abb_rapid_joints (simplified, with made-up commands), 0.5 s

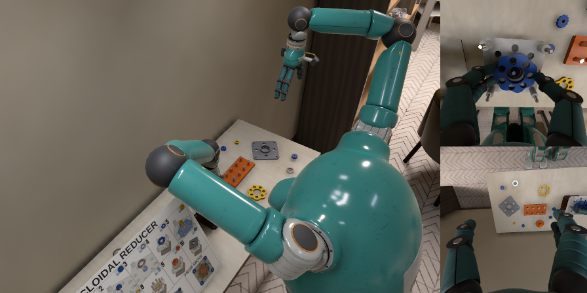R joints 8 131 25 108 135 -93 -58, 328 -336 390, 0 0 -100, 0 100 0, 126, tips 0 -75 146, 12 74 147, -12 74 147. L joints 123 39 -115 108 -73 50 -8, 410 39 108, 3 -3 -100, 1 -100 3, 64, tips 0 44 146, 12 -38 147, -12 -37 147. Torso joints 472. Base. Camera -82 642 1082, 43 -59 -69, -82 -58 -2
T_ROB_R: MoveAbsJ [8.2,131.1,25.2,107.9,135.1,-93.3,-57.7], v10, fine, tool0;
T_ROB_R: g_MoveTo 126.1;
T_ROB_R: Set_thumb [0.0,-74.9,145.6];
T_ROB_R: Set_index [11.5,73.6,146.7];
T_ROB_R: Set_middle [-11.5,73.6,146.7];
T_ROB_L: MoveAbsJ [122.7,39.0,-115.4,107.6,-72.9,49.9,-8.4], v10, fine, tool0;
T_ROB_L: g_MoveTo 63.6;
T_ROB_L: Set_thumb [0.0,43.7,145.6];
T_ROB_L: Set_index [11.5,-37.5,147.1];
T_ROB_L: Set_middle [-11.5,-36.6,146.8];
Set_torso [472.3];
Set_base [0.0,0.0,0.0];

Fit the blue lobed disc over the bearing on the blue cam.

T_ROB_L: MoveAbsJ [122.1,39.1,-116.0,108.1,-74.4,48.4,-7.4], v20, fine, tool0;
T_ROB_L: g_MoveTo 48.6;
T_ROB_L: Set_thumb [0.0,38.9,145.4];
T_ROB_L: Set_index [11.5,-34.0,146.7];
T_ROB_L: Set_middle [-11.5,-34.2,146.7];
Set_base [-0.1,0.2,0.0];
